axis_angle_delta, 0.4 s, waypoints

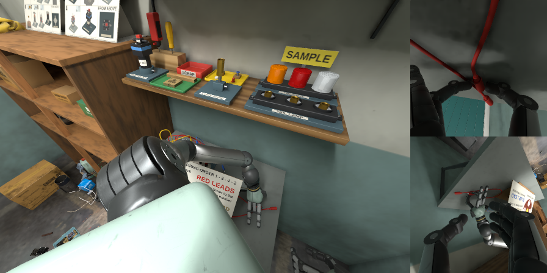R 416 -8 193, 9 74 -67, -98 20 8, 40, tips 0 -30 145, 23 28 147, 0 28 147, -23 28 147. L 492 208 4, 14 -41 -90, 85 52 -10, 21, tips 0 20 129, 23 -103 129, 0 -19 131, -23 -102 130. Base. Head 61 43. Camera 95 73 810, 35 64 -68, 88 -48 0

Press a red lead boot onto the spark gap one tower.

right position: 0.0 0.0 0.0; rotation: 0.11 -0.35 0.93 0.3; gripper: 4.0; thumb: 0.0 0.0 0.0; index: 0.0 0.0 0.0; middle: 0.0 0.1 0.0; ring: 0.0 0.0 0.0
left position: 0.0 0.0 -0.2; rotation: 0.74 -0.31 0.60 0.1; gripper: 2.1; thumb: 0.0 0.1 0.0; index: 0.0 0.1 0.1; middle: 0.0 0.0 0.0; ring: 0.0 0.0 0.0
base: 0.0 0.0 0.0
head: -0.1 0.0
